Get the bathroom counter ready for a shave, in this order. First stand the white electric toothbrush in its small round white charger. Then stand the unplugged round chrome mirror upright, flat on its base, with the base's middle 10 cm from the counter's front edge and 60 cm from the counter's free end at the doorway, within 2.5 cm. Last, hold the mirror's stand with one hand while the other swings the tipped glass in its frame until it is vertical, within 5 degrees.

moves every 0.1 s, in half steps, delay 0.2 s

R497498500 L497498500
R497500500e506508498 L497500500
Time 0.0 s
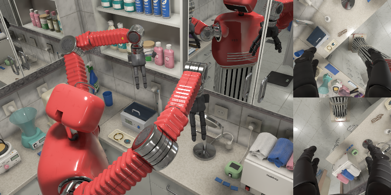C535 R531683459500600500489500599126t518426647i518574647m482574647r482426647e494639388 L477684555500600500511500401126t518574647i518426647m482426647r482574647e397641566

R498506501e516528496 L500506500e503518508
R500516500e524548495 L500516500e508534514
R502526499e526560496 L500526500e508546514
R500534500e525568497 L500534500e507552513
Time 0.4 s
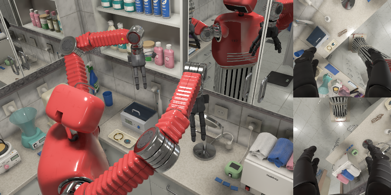C535 R531684459500600500489500599126t518426647i518574647m482574647r482426647e495641387 L477686555500600500511500401126t518574647i518426647m482426647r482574647e397642566

R499540498e523572498 L499540498e507556513
R497550500e525576497 L497548500e505562514
R500554500e525578497 L498552501e505562514
R500548500e520568500 L500548500e505556511
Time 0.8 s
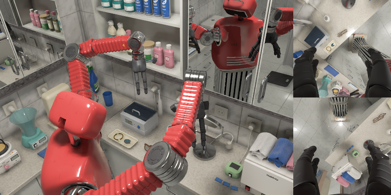C535 R531693459500600500489500599126t518426647i518574647m482574647r482426647e501655387 L477694555500600500511500401126t518574647i518426647m482426647r482574647e399653569

R498542501e514560502 L500542500e506552508
R497538500e511556502 L497538500e505550506
R497540500e512558503 L497540500e505550506
R497538500e511558502 L499538498e505548504
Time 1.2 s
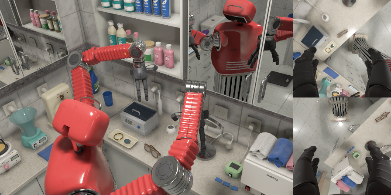C535 R532703459500600500489500599126t518426647i518574647m482574647r482426647e505669386 L477704555500600500511500401126t518574647i518426647m482426647r482574647e399665572

R500540500e512558503 L500540500e506550505
R500540500e510556503 L500538500e505550506
R498542501e512558503 L497542500e505552506
R498540501e511554502 L497540500e506550505
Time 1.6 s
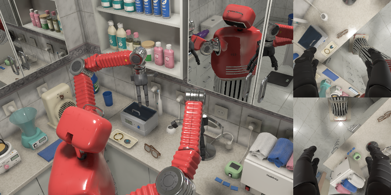C535 R532712459500600500489500599126t518426647i518574647m482574647r482426647e507681387 L477713555500600500511500401126t518574647i518426647m482426647r482574647e400676573

R499538498e511554502 L500540500e506548505
R499538498e511552502 L500538500e505548504
R499538498e510552503 L497536500e505548504
R498540501e511556505 L497538500e506552505
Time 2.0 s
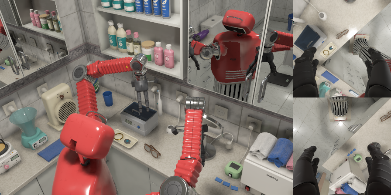C535 R532721459500600500489500599126t518426647i518574647m482574647r482426647e510693387 L477722555500600500511500401126t518574647i518426647m482426647r482574647e401686574

R498542501e512560503 L498544501e507554507
R500540500e511554502 L500540500e506550505
R499540498e510550500 L500540500e506552505
R499540498e508546501 L499540498e509552506
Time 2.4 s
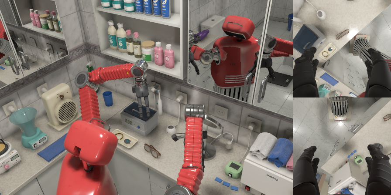C535 R532730459500600500489500599126t518426647i518574647m482574647r482426647e512704388 L477731555500600500511500401126t518574647i518426647m482426647r482574647e402697575

R497538500e507544500 L497538500e509552506
R497538500e509544499 L497538500e507554507
R499538498e509542499 L497538500e507552507
R499538498e509540499 L497538500e509552506
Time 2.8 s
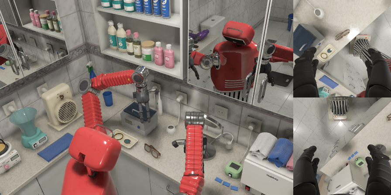C535 R532739459500600500489500599126t518426647i518574647m482574647r482426647e514714388 L477740555500600500511500401126t518574647i518426647m482426647r482574647e403708576

R498536501e507540500 L498538501e509552506
R497538500e509542499 L499540498e510556507
R497532500e507538500 L497534500e509552506
R497524500e506534501 L497524500e510546503
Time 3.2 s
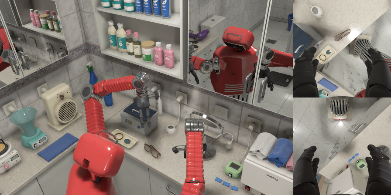C535 R532747459500600500490500599126t518426647i518574647m482574647r482426647e516723387 L477748555500600500511500401126t518574647i518426647m482426647r482574647e405719578

R496516501e504524502 L497516500e508536501
R496506501 Le505520504
L497500500
hold
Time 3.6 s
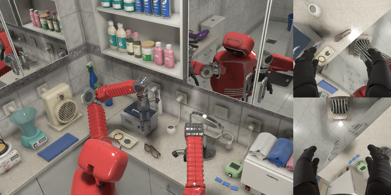C535 R532752459500600500489500599126t518426647i518574647m482574647r482426647e517730387 L477753555500600500511500401126t518574647i518426647m482426647r482574647e407729578

hold
hold
hold
L502500506504496499500t500496500i500504500m500504500r500496500
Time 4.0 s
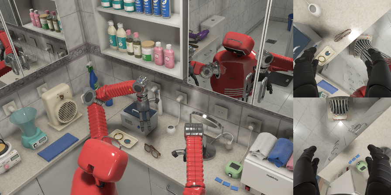C535 R531752459500600500489500599126t518426647i518574647m482574647r482426647e517729387 L477753555500600500511500401126t518574647i518426647m482426647r482574647e407729579

L507502517509490499500t500493500i500507500m500507500r500493500e492482489
L514506527515484497500t500490500i500510500m500510500r500490500e485468479
L519508533519480496500t500490500i500510500m500510500r500490500e483458473
L522512538523478494500t500491500i500511500m500511500r500489500e485452469
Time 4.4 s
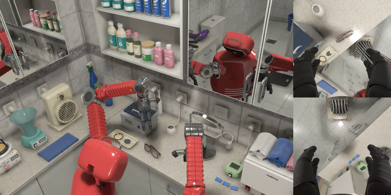C535 R531752459500600500489500599126t518426647i518574647m482574647r482426647e517730387 L478754557500600504515504401121t518568647i518432647m482432647r482568647e406728578

L526512543526476491500t500493500i500511500m500511500r500489500e487450465
L525514546526474489500t500495500i500511500m500511500r500489500e490452465
L523514545526474489500t500495500i500511500m500511500r500489500e496464474
L519514548525474487500t500494500i500511500m500511500r500489500e501478484
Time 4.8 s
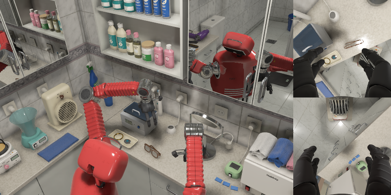C535 R531752459500600500489500599126t518426647i518574647m482574647r482426647e517730387 L484757566503598521532519407096t518557647i518445647m482445647r482555647e404718571

L518516549527474486500t500493500i500511500m500511500r500489500
L515516548526476484500t500492500i500511500m500511500r500488500
L511518549526476484500t500491500i500505500m500505500r500495500e502508506
L509518550524476482500t500491500i500505500m500505500r500495500e503514510
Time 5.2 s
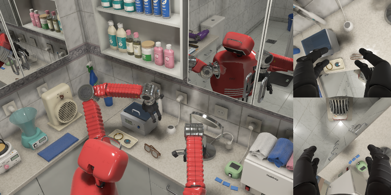C535 R531752459500600500489500599126t518426647i518574647m482574647r482426647e517730387 L488761577506592540551531420075t518550647i518458647m482458647r482542647e404712567

L510520552523478481500t500491500i500504500m500504500r500497500e502508506
L507518551525478480500t500496500e500502503
L505518551526478479500t500495500
L506520553526480479500t500496499i500507499m500507499r500493499
